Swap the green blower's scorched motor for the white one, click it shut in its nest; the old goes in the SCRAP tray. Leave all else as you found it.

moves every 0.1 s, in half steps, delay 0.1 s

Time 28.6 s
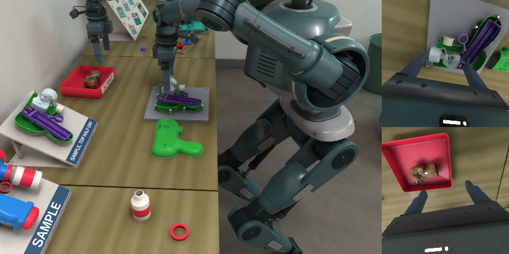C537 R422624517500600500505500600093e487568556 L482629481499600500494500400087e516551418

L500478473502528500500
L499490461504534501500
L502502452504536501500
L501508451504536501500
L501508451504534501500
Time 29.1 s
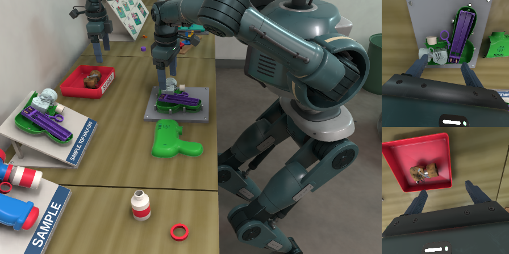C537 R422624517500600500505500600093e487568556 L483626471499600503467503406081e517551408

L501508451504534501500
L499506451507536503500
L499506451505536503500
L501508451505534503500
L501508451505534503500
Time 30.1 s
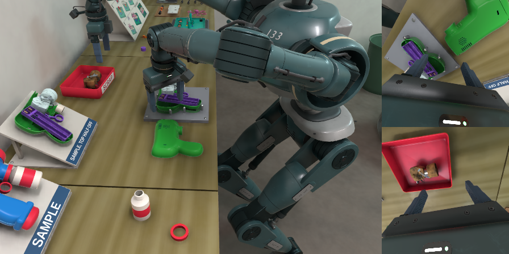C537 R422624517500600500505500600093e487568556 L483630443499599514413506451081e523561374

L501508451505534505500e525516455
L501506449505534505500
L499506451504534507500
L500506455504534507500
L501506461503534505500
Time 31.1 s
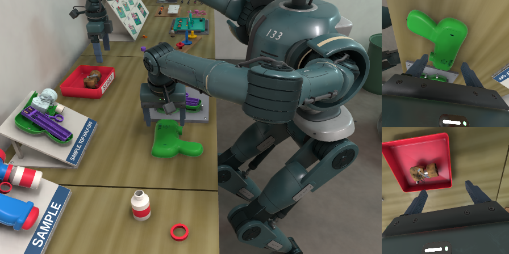C537 R422624517500600500505500600093e487568556 L483633425499598521400500498081e533569359

hold
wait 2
L498520502
L499542504
L501550506
L501544506
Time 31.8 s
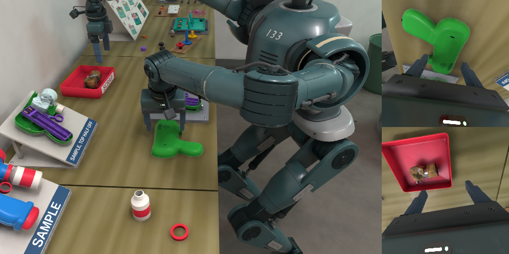C537 R422624517500600500505500600093e487568556 L483640426499598521400500497081e531572359

L501532504
L500518502
L500508502
hold
L500500500
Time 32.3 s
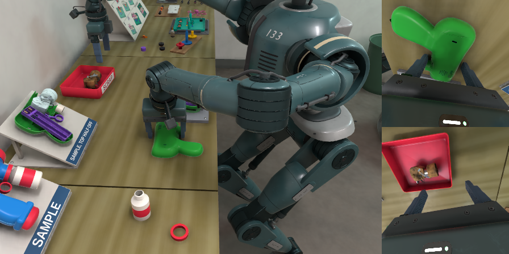C537 R422624517500600500504500600093e487568556 L483645427499598521400500497081e530574359

L500500498500500500460
L500500498500500500460
L500500500500500500460
L500500500500500500460
L500500500500500500490e499492504
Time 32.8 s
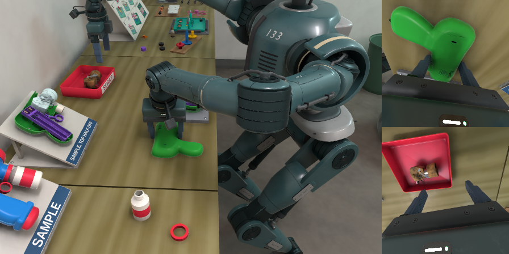C537 R422624517500600500505500600093e487568556 L483645427499598521400500497068e530575359

L500500500500500500490
L500500500500500500490
hold
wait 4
L500476500
L500448500
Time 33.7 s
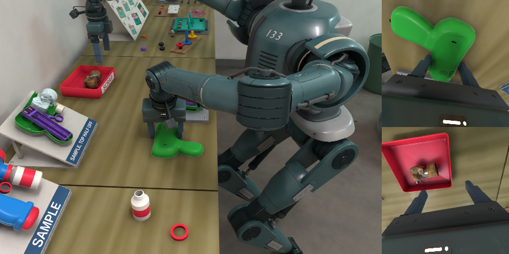C537 R422624517500600500505500600093e487568556 L483644427499598521400500497068e530573360

L500430502
L500428510
L499442539
L497460570
L498480591e458474561
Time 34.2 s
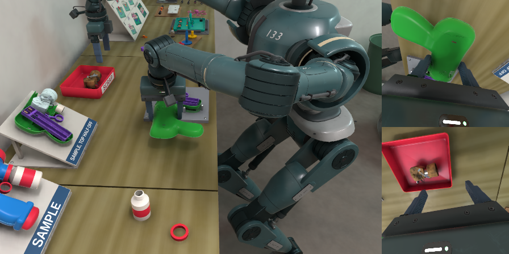C537 R422624517500600500504500600093e487568556 L483627433499598521400500497068e529566365

L500490598e456478569
L500496600e457486573
L498496601e460488577
L500496600
L501498596
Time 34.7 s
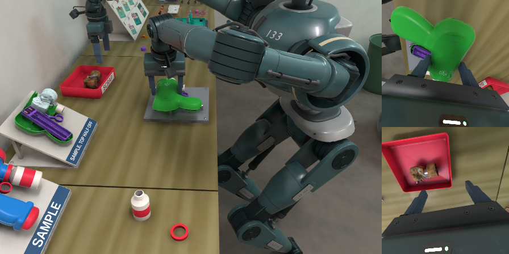C537 R422624517500600500505500600093e487568556 L483625459499598520400500497068e517561386

L501506576
L499512549
L499510525
hold
hold
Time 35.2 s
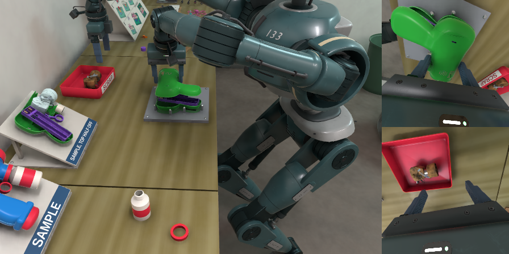C537 R422624517500600500504500600093e487568556 L483627474499598520400500497068e513562396

hold
hold
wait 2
L502518498500502500500
L503536497
L502540500
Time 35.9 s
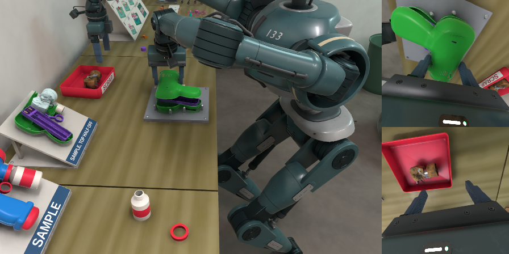C537 R422624517500600500505500600093e487568556 L483629474499598520400500498068e513563395

L500534500
L500528500
L502524500
L502528500
L502536500
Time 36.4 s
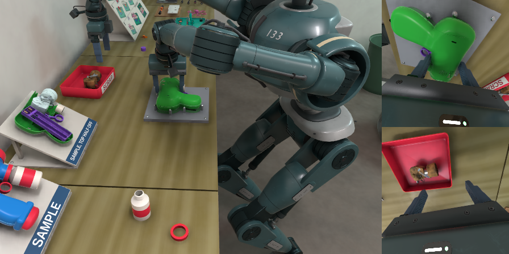C537 R422623517500600500504500600093e487568556 L483635474499598521400500498068e512566396

L502538498
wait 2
L502542498
L502546498
L502548498
L502546498
L502536498
L502522498
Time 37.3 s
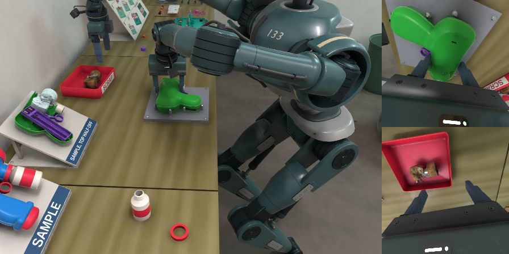C537 R423623517499600500505500600093e487568556 L483635474499598521400500498068e512567395

L502510498
L502500498
L502496498
hold
hold
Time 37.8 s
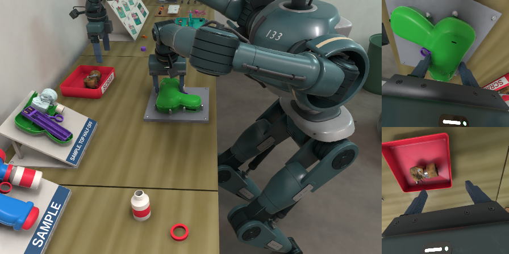C537 R422624517500600500505500600093e487568556 L483635474499598521400500498068e512567395

L502496498498500498513
hold
hold
L500500500
L500488500
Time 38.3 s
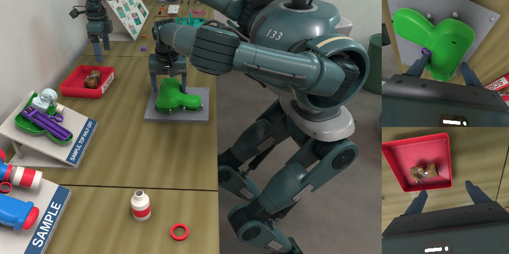C537 R422623517500600500504500600093e487568556 L483635474500598521400500498081e512566395

L499466496e510476498
L497446488e514470491
L499434476
L496432454
L495438431
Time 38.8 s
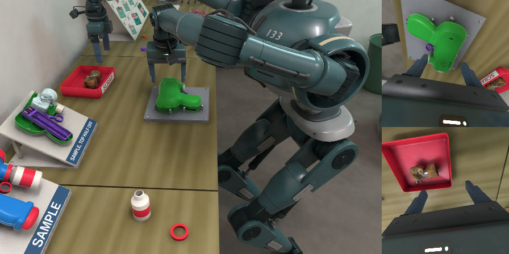C537 R422624517500600500505500600093e487568556 L483620468500598520400500498081e516560390

L495450423
L495462433
L498476455
L500490482
L499498496
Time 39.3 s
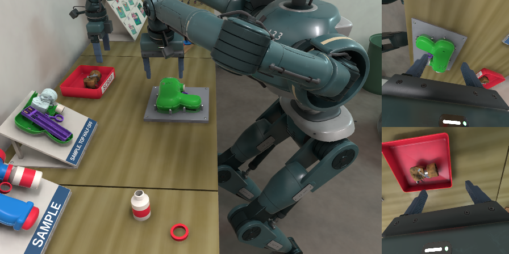C537 R422624517500600500505500600093e487568556 L482611454500598521400500498081e522558380

hold
hold
hold
hold
hold
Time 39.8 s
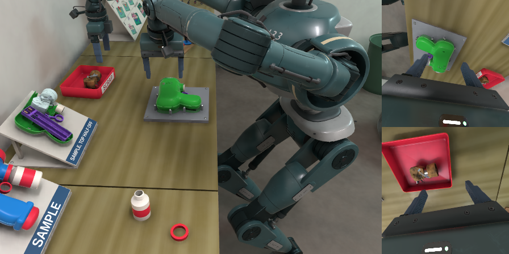C537 R422624517500600500505500600093e487568556 L482611454500598521400500498081e522558379

hold
hold
hold
hold
hold
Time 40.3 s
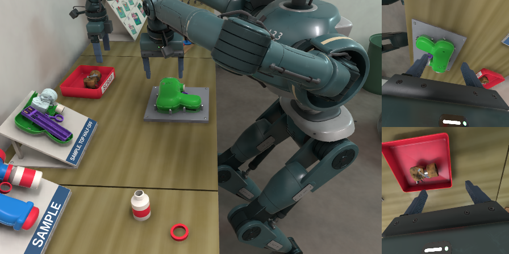C537 R422624517500600500505500600093e487568556 L482611454500598521400500498081e522558379

done
